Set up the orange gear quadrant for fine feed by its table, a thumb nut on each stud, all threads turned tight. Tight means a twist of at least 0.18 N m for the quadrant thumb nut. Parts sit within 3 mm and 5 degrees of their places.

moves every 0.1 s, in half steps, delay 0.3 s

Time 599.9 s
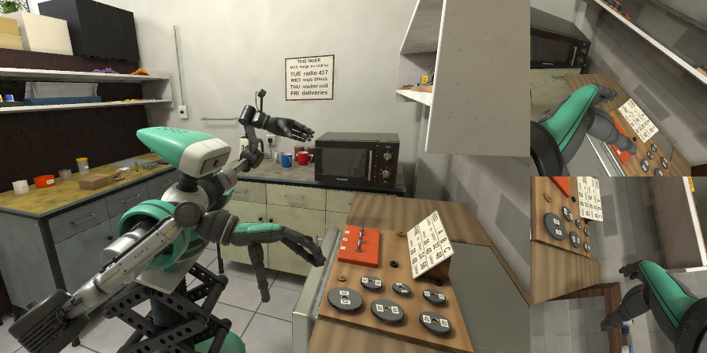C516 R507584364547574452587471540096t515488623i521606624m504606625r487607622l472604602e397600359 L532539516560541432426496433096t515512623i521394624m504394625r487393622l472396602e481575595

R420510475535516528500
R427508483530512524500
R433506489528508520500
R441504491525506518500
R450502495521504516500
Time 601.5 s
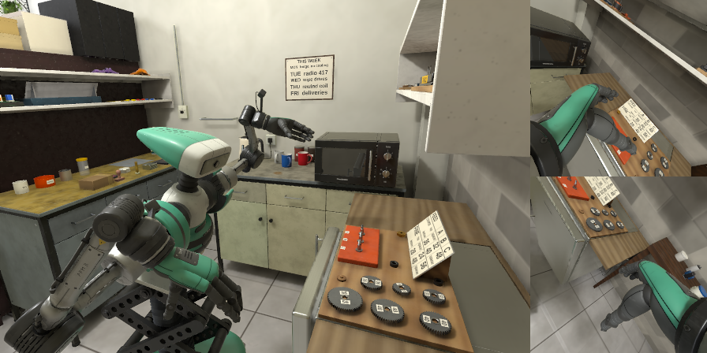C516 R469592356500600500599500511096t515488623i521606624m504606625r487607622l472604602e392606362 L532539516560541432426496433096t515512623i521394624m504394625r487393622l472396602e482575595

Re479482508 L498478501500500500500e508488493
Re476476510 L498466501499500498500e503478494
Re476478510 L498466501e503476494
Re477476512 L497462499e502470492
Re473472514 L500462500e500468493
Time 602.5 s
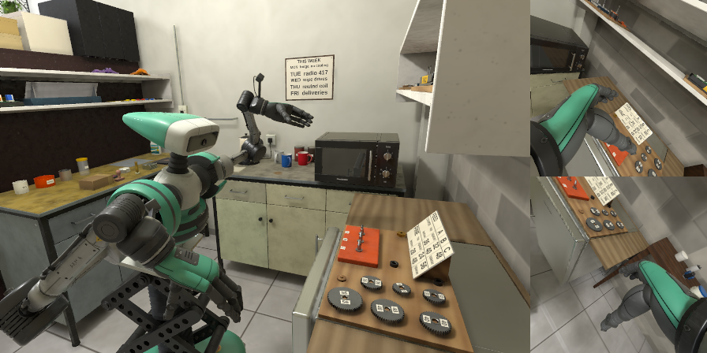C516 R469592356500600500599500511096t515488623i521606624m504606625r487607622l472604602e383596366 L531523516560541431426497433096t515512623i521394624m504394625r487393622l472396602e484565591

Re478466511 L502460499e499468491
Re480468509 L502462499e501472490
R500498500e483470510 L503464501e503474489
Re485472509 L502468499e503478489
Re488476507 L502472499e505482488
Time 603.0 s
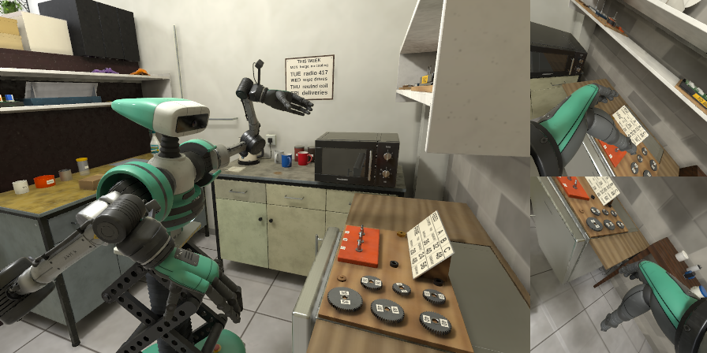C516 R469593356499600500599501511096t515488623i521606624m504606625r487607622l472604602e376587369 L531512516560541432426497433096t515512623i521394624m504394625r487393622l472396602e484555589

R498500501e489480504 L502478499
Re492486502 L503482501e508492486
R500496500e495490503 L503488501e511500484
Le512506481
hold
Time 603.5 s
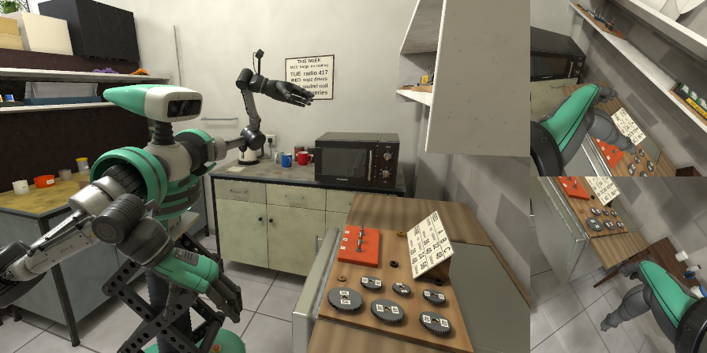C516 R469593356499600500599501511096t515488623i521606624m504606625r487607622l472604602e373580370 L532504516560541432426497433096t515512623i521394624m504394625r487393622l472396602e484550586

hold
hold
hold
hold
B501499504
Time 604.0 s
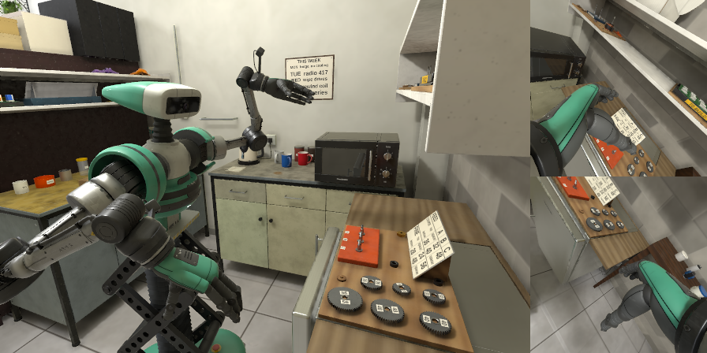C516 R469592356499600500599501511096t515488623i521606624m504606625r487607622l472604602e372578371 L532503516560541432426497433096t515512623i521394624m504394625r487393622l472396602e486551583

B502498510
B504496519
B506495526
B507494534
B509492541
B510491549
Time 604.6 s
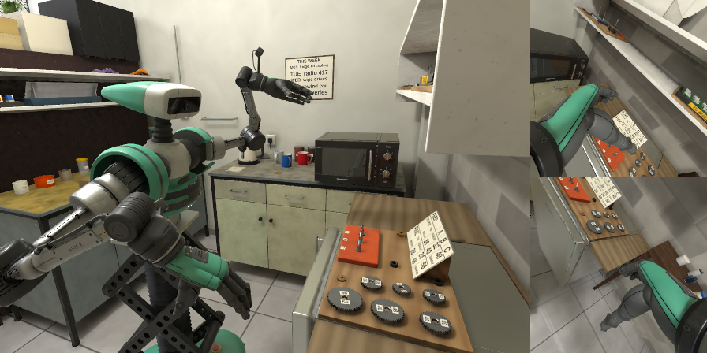C516 R474592358500600500599500515096t515488623i521606624m504606625r487607622l472604602e376578369 L532503520563541434429497430096t515512623i521394624m504394625r487393622l472396602e484551584

L500498500 B512490555
B513489561
B514488566
B515487571
B516486575
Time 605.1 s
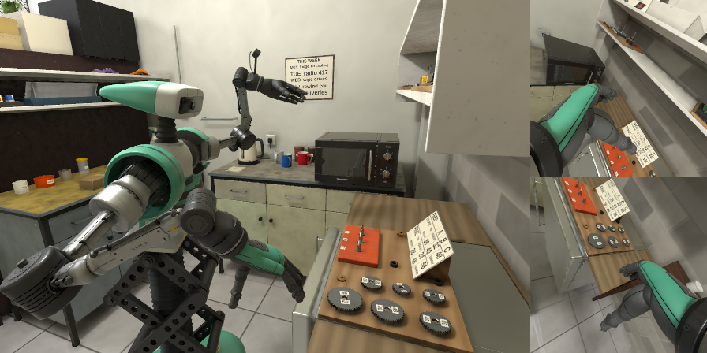C516 R497592364500600500596500529096t515488623i521606624m504606625r487607622l472604602e399578361 L529503533572541444440497420096t515512623i521394624m504394625r487393622l472396602e472551591

B518485579
B518485582
B519485585
B519485586
R499498503 B519485587
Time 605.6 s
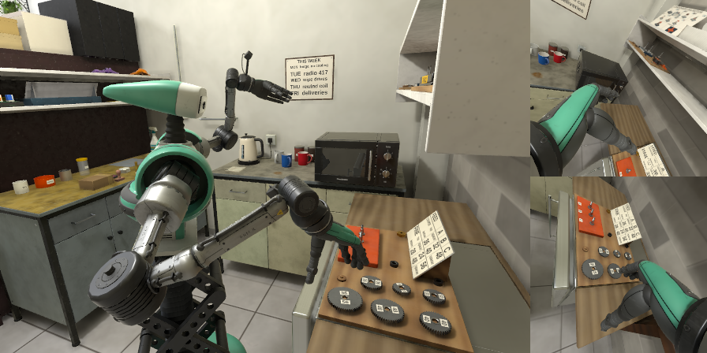C516 R537592387500600500583500555096t515488623i521606624m504606625r487607622l472604602e440578355 L519503558585541467465497406096t515512623i521394624m504394625r487393622l472396602e451551596

B519485587
B519484587
B519484585
B518485583
L500500500498500501500 B518486580
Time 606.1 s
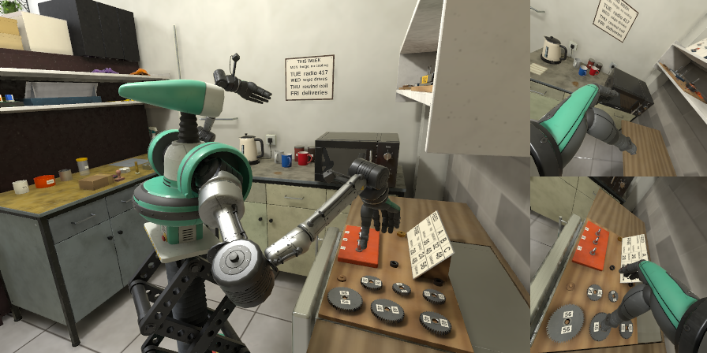C516 R568592419500600500564501576096t515488623i521606624m504606625r487607622l472604602e488578363 L503503579591541492493497400096t515512623i521394624m504394625r487393622l472396602e424551596

B517486577
B516487573
B514488569
B513488563
B512489557
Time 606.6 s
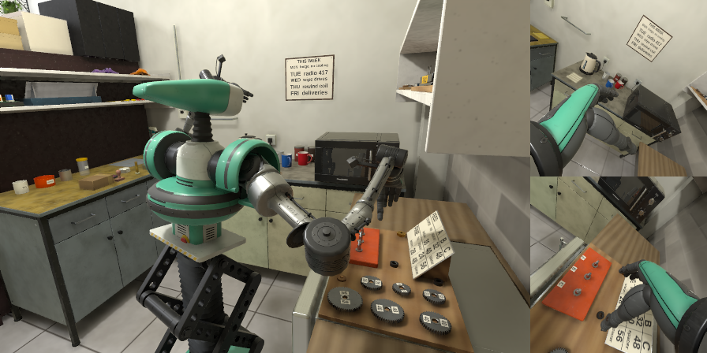C516 R591592465500600499537501593096t515488623i521606624m504606625r487607622l472604602e530578384 L479503596588542521525496403096t515512623i521394624m504394625r487393622l472396602e400550587

B511490551
B510492544
B508493537
B506495529
B504496522
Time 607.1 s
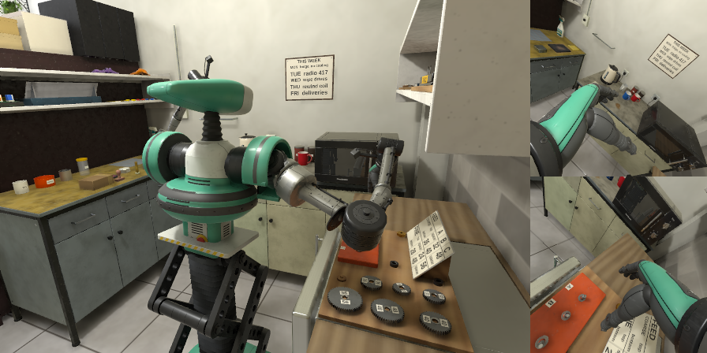C516 R597592498500600499516501599096t515488623i521606624m504606625r487607622l472604602e556578407 L460503602582542539545496411096t515512623i521394624m504394625r487393622l472396602e384550576

B503497514
hold
hold
hold
hold
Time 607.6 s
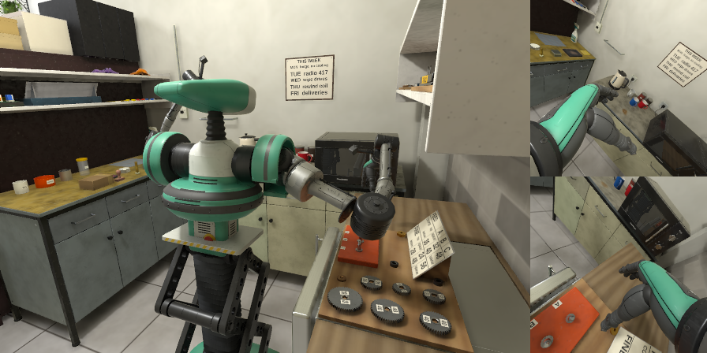C516 R597592512500600499507501600096t515488623i521606624m504606625r487607622l472604602e565578419 L452503603578541546552496415096t515512623i521394624m504394625r487393622l472396602e378550571

hold
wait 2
Rr500499500
Ri501500500m501500500r500482501l500494503
Ri502500500r501452490l503467506
Ri502500500m502500500r502438461l507440489
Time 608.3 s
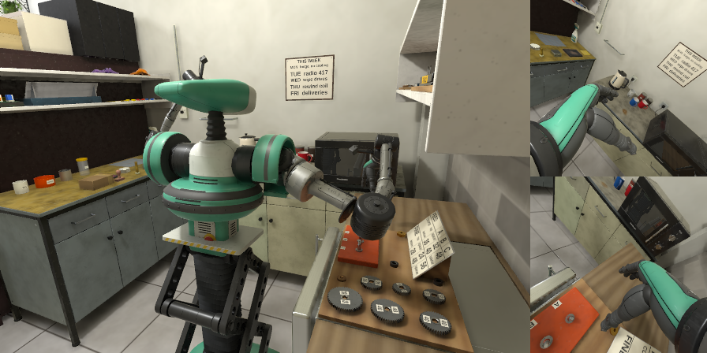C516 R598592512500600500508500600096t515488623i521606624m504606625r487607622l472604602e566578419 L452503603578542546552496415096t515512623i521394624m504394625r487393622l472396602e378550571

Rr502456449l507443460
Rl502470455
Rr501498481l500496471
Rl500502489
R502500499r500500495l501500496
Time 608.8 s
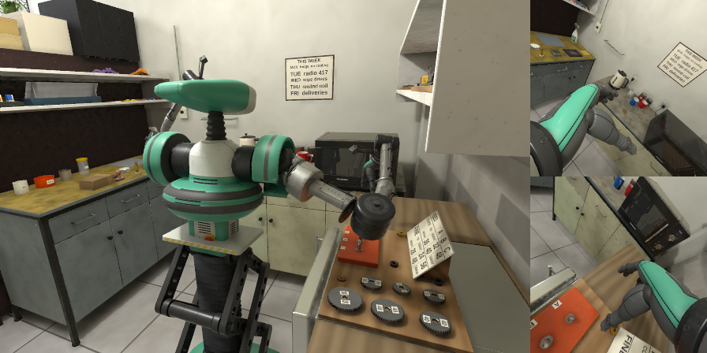C516 R597592512500600500508500600096t515488623i523606624m506606625r489542587l478544592e566578419 L452503603578542546552496415096t515512623i521394624m504394625r487393622l472396602e378550571

R512500486500498500500
R526498469500496500500
R547498446500492500500
R562498428500488500500
R571500416500486500500
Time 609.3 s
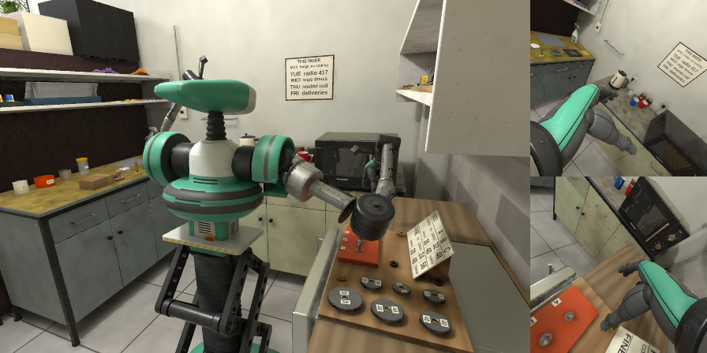C516 R599592510500600500507500600096t515488623i523606624m506606625r490540566l479539560e565579419 L452503603578542546552496415096t515512623i521394624m504394625r487393622l472396602e378550571

R575498414500484500500e502494499
R576498413500482500500e508486502
R575498414500482500500e516480507
R566500424500486500500e518480510
R555500440499492498500e518478510
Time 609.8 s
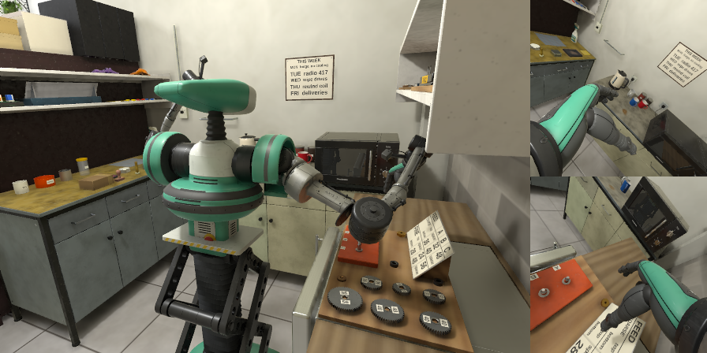C516 R616592490500600500495500600096t515488623i523606624m506606625r490540566l479539560e564581418 L452503603578541546552496415096t515512623i521394624m504394625r487393622l472396602e378550571

R537498460499496498500
R521498476497498499500
R508498490
hold
R500500500
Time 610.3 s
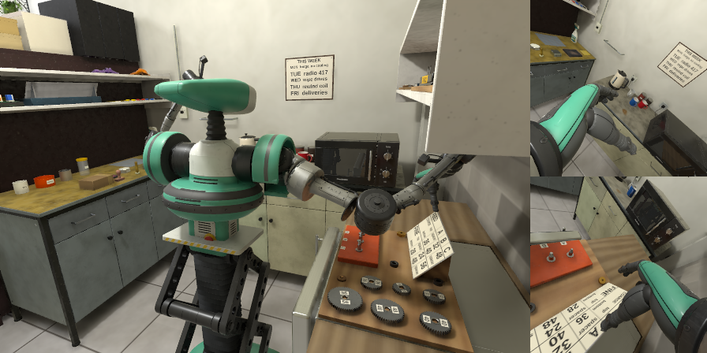C516 R630592475500600501486499599096t515488623i523606624m506606625r490540566l479539560e567576420 L452503603578542546552496415096t515512623i521394624m504394625r487393622l472396602e378550570

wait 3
Rm500499500
Ri498500500m499488501
Ri495500500m499457488
Ri493500500m500442464
Ri494500500m501456455
Rm501480466
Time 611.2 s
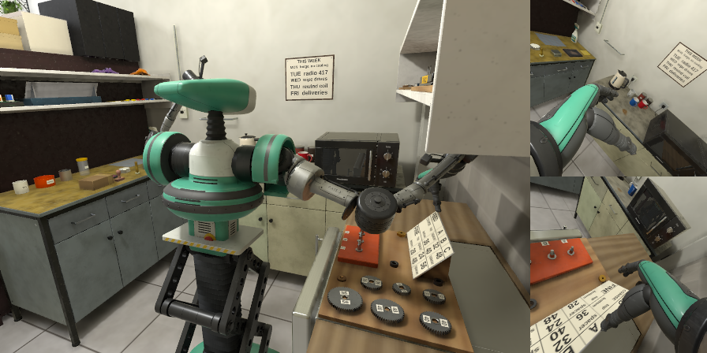C516 R631592473500600500486500599096t515488623i523606624m506606625r490540566l479539560e568575420 L452503603578542546552496415096t515512623i521394624m504394625r487393622l472396602e378550570

Rm501495485
Rm500498493
Rm500500495
R504500491499504503500t500505501i500495501
R510504473499516505500t500510501i500490501
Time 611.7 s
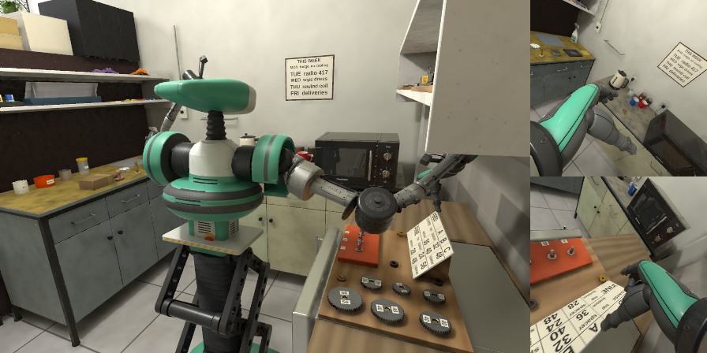C516 R631592473500600500486500599071t515488623i515604624m506544579r490540566l479539560e568575420 L452503603578542546552496415096t515512623i521394624m504394625r487393622l472396602e378550570

R516506456495532512500t500512501i500488500
R522510443494550517500t500511499
R524510439492560521500t500511494i500492491
R523510440491562524500t500512487i500489483
R520508444491562524500t501511484i501489484e492494486
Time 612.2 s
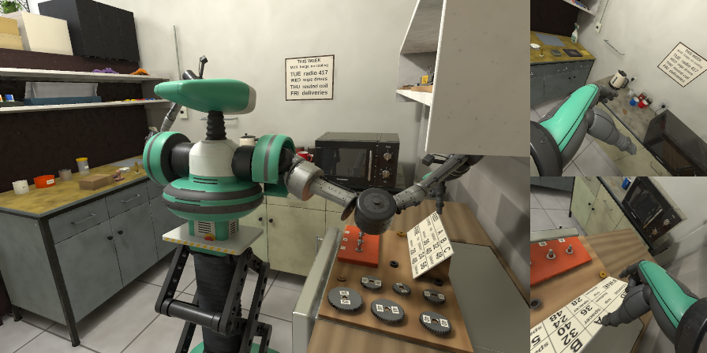C516 R632593470497600499493501600060t515495624i515595626m506544574r490540566l479539560e567576420 L452503603578542546552496415096t515512623i521394624m504394625r487393622l472396602e378550570

R519508449490562522500t500504491i500497493e492492486
R519508449490562522500t500505494i500498497e494494490
R520506451492562521500t499506499i500496499m500500499r500500499l500501499e496494493
R519510449490562522500t500501498i500500498m501500500r500500501e496492493
R519508449490562522500t501505498i501496498m500500499r500500499
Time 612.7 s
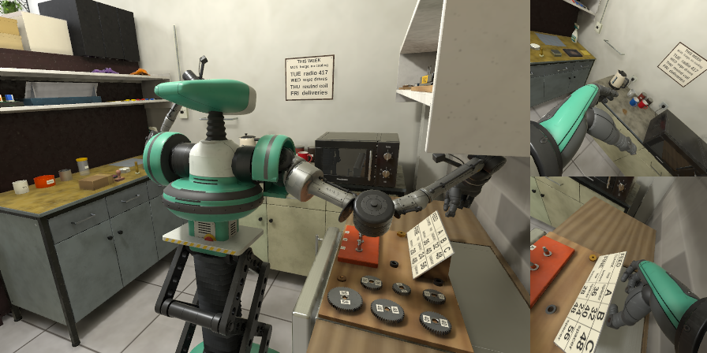C516 R637596453473596500549513586032t516514609i516578609m506544574r490540566l479539560e565575417 L452503603578542546552496415096t515512623i521394624m504394625r487393622l472396602e378551571

R518510448490562522500t500499499i500501500m500500501r500500501
R517508446490562522500
R517510443491562524500t500498500
R520516439491562524500
R520524439492556521500
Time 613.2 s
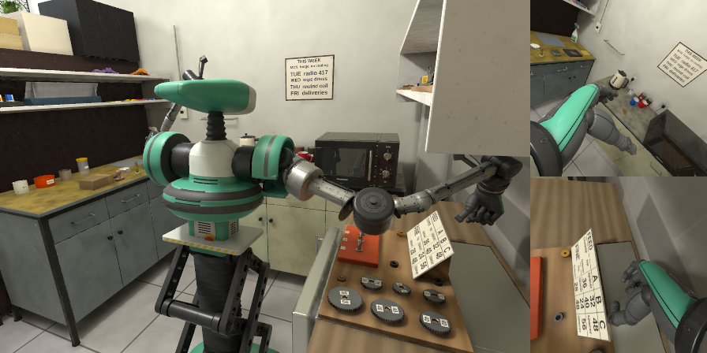C516 R642598440457590513583533546025t516519606i517575607m506544574r490540566l478540559e565573416 L452503603578542546552496415096t515512623i521394624m504394625r487393622l472396602e378550571

R517532443493546516500
R515548451494532510500
R513570462496516505500
R509584476
R505588488
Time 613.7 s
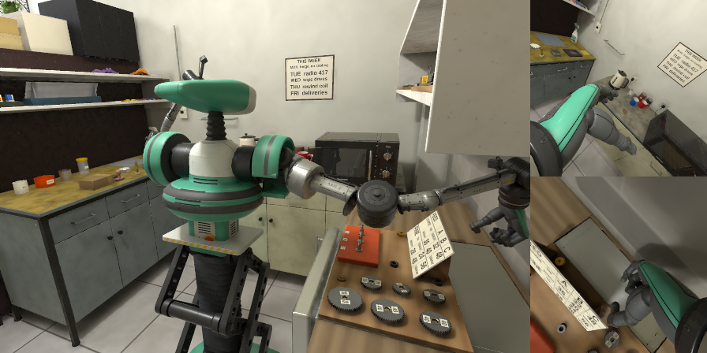C516 R646603426452582531586551498028t516517607i516577608m506544575r490540566l478540559e567569417 L452503603578542546552496415096t515512623i521394624m504394625r487393622l472396602e378550571

R501576497
R500550500e498512501
R500524500e499502498
hold
hold
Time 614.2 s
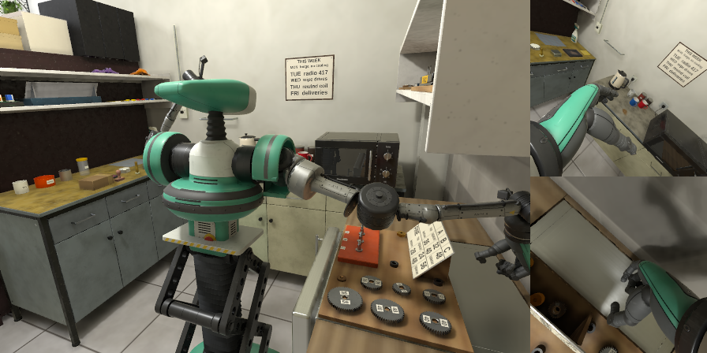C516 R648623420452581533584554492028t516517607i516577608m506544575r490540566l478540559e568572420 L452503603578542546552496415096t515512623i521394624m504394625r487393622l472396602e378550571

hold
hold
hold
R499498517500488493500
R498498536501474483500
R497496546502460476500
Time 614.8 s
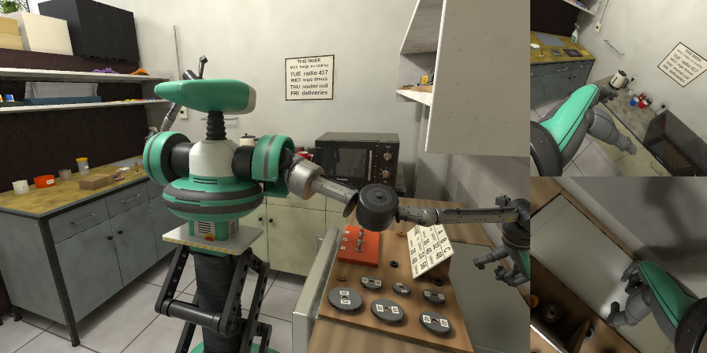C516 R648626420452581533584553492028t516517607i516577608m506544575r490540566l478540559e568573420 L452503603578542546552496415096t515512623i521394624m504394625r487393622l472396602e378550570

R496496549503452470500t499497501i499502501
R495496547504448467500t499492509i499508509
R496498544504448467500t499489514i499513517
R495496543504448467500t501486515i500513515
R494496541504448467500t501491509
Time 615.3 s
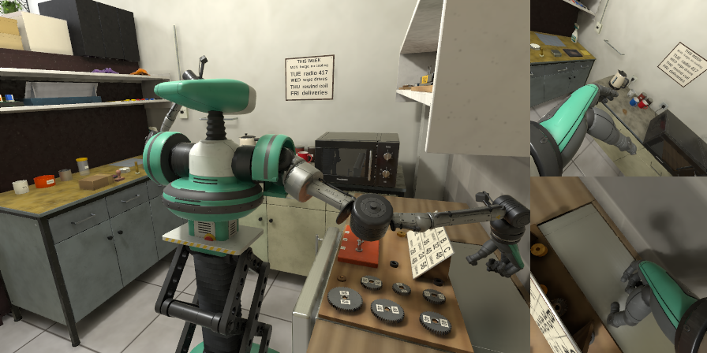C516 R648626427457587524590542510028t516517607i516577608m506544575r490540566l478540559e563579416 L452503603578542546552496415096t515512623i521394624m504394625r487393622l472396602e378550571

R494498541504448467500e483520494
R494500541504448467500t499499501
R494498545504448467500t499499500
R494498548503450470500t499499500
R490500546511462487500
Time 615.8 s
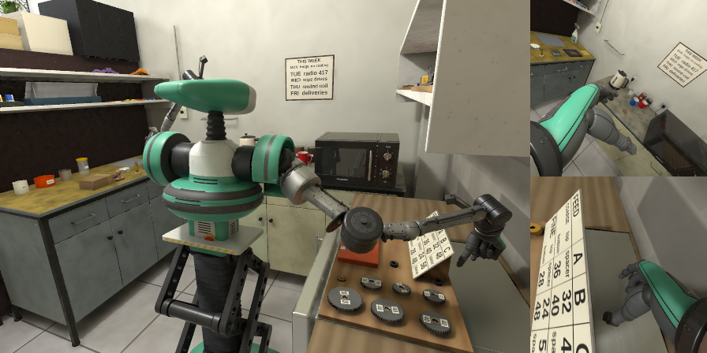C516 R648626439479597509581512558052t516501624i515593626m506544575r490540566l478540559e557586414 L452503603578542546552496415096t515512623i521394624m504394625r487393622l472396602e378550571

R485502537518476508500
R481506527524488528500
R480510517528494539500
R479512512526498540500
R483514510522498533500
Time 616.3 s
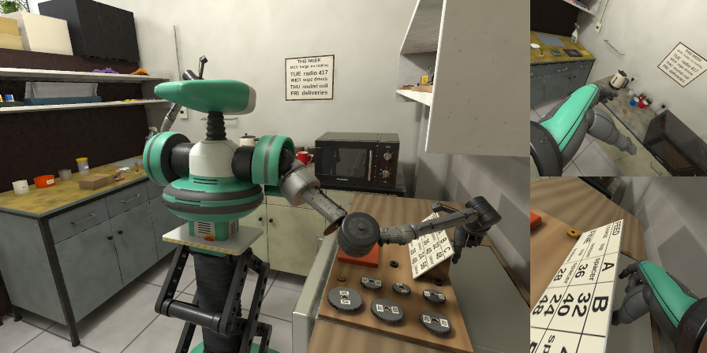C516 R645626450492599512555494583053t515500624i515593626m506544575r490540566l478540559e557589417 L452503603578542546552496415096t515512623i521394624m504394625r487393622l472396602e378550571

R490516506512498521500
R495518503
R498520501
R500520500
R502512499
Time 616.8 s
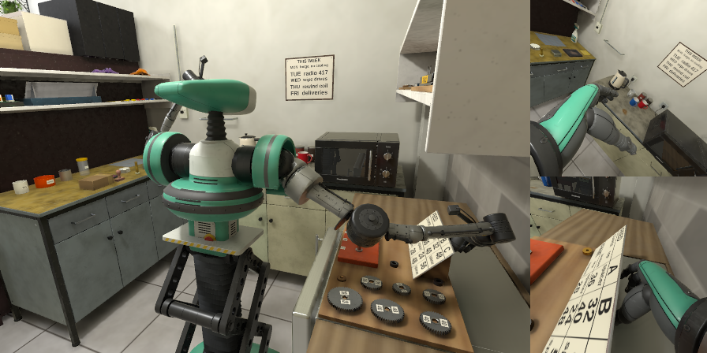C516 R640629455463588530554493584053t515500624i515593626m506544575r490540566l478540559e565587424 L452503603578542546552496415096t515512623i521394624m504394625r487393622l472396602e378550571

hold
hold
hold
R499502498
R499504498
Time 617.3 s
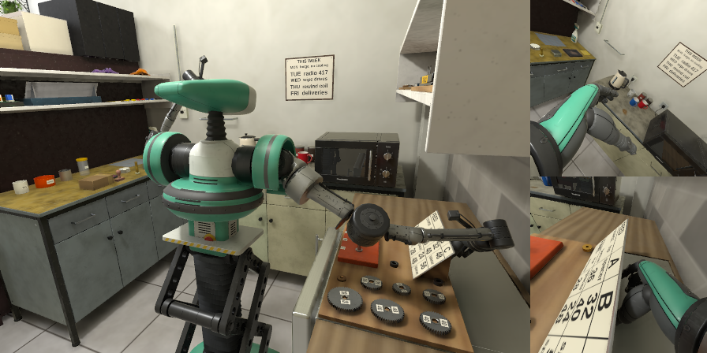C516 R640633455463588530554494584053t515500624i515593626m506544575r490540566l478540559e565587425 L452503603578542546552496415096t515512623i521394624m504394625r487393622l472396602e378550571

R500504500
hold
hold
R500502500
R500504500
hold
Rt499501500
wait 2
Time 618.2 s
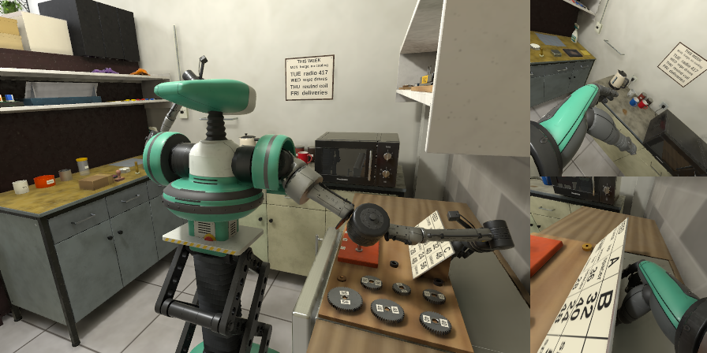C516 R640633455463588530554494584054t516500624i515593626m506544575r490540566l478540559e565587425 L452503603578542546552496415096t515512623i521394624m504394625r487393622l472396602e378550571

R499488498506500506500
R499472498509500511500t498501500
R496468505511500514500t499500500
R486478511511498514500
R477492516511498514500t501500500
R472506516508500514500
R476512514508500514500
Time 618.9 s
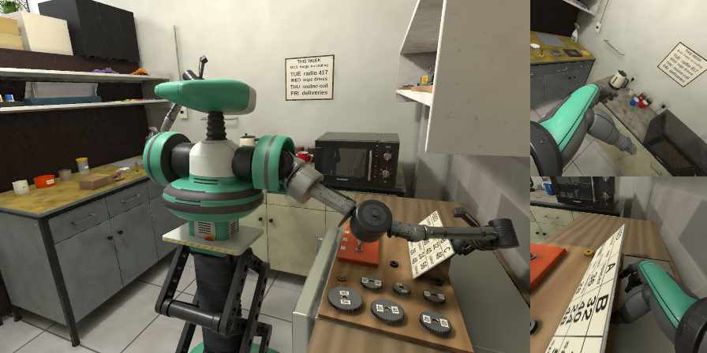C516 R640630455458585533554494584053t514500624i515593626m506544575r490540566l478540559e568585427 L452503603578542546552496415096t515512623i521394624m504394625r487393622l472396602e378550571

R479514512507498512500
R489514509
R497514502
hold
hold
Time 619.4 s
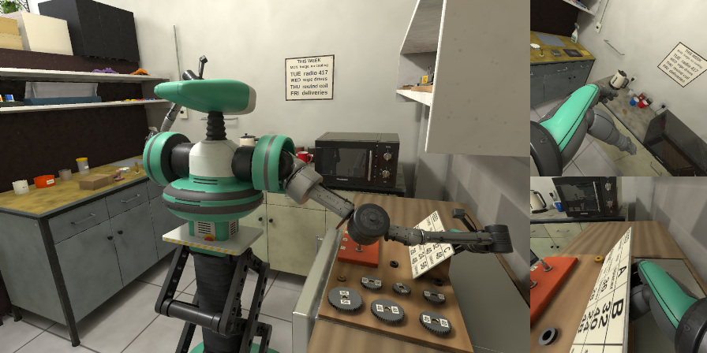C516 R633630459447575540554494584053t515500624i515593626m506544575r490540566l478540559e566588427 L452503603578542546552496415096t515512623i521394624m504394625r487393622l472396602e378550571

R500500500
hold
hold
R510500501
R519500500499500498500t499500500
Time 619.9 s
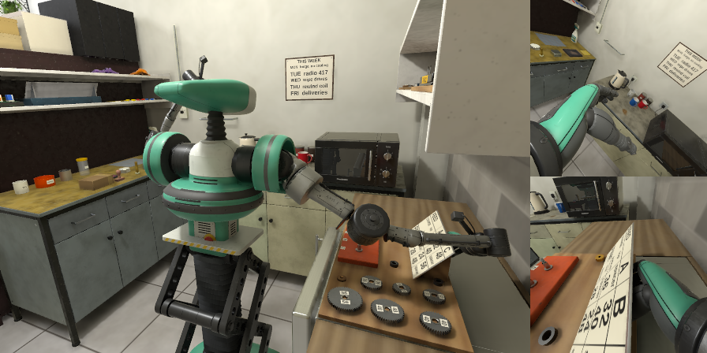C516 R632632459446574540554494584053t515500624i515593626m506544575r490540566l478540559e566589428 L452503603578542546552496415096t515512623i521394624m504394625r487393622l472396602e378550571

R516500500
R506502499
hold
Rt497500500
R500502500
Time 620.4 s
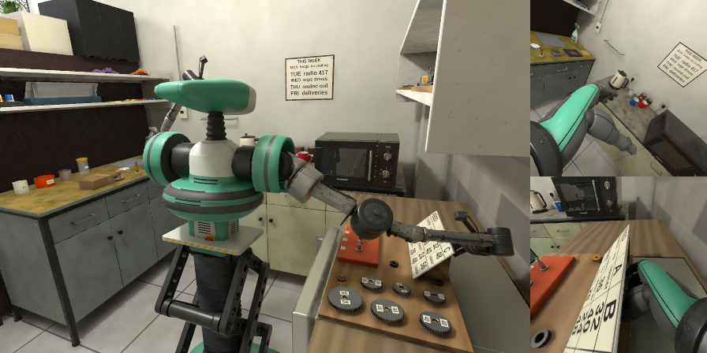C516 R635632460447575539554494584053t517500624i515593626m506544575r490540566l478540559e569586431 L452503603578542546552496415096t515512623i521394624m504394625r487393622l472396602e378550571

hold
R500500500t496500500
R500492500
R499486498t497503500i500499500
R494490494t500506497i500493493
R490500492499496498500t502510490i500490487
R488504488497494499500t502512484i501489484
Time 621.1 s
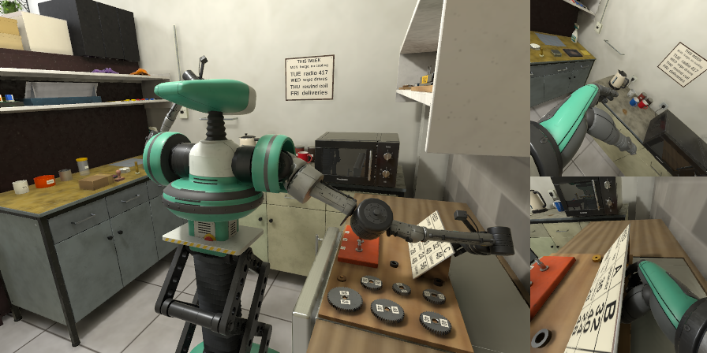C516 R635631460447575539554494584053t515500625i515593626m506544575r490540566l478540559e569586430 L452503603578542546552496415096t515512623i521394624m504394625r487393622l472396602e378550571

R489504490497494499500t501514494i500494502m500500498r500500499
R488504491497494499500t499499497i499500498m500500499
R487506489497492499500t500501495i500497494
R488506488497492499500t500497494i500499491m500500501
R488504488497492499500
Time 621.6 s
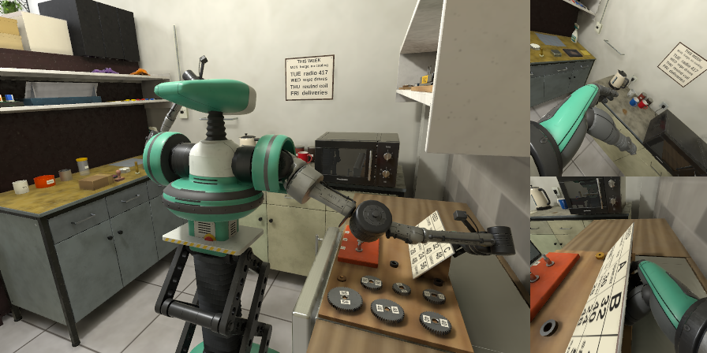C516 R633631457446576536551495586031t516516612i516580613m506544574r490540566l478540559e568586428 L452503603578542546552496415096t515512623i521394624m504394625r487393622l472396602e378550571

R487504489497492499500t500499499
R487506489497492499500
R487506489497492499500
R488504488498492501500
R489504490498494501500
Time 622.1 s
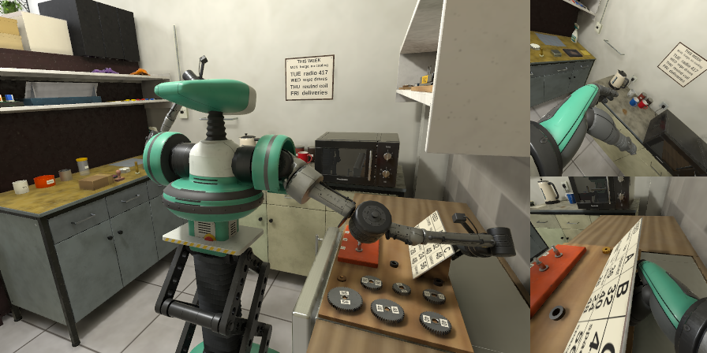C516 R629632454444577530544497590032t516515608i516579608m506544574r490540566l478540559e567586427 L452503603578542546552496415096t515512623i521394624m504394625r487393622l472396602e378550571

R489506490497496499500
R491512493496498498500e492500486
R496518498497498495500e493502492
R500520500498500492500
R501520502499500494500
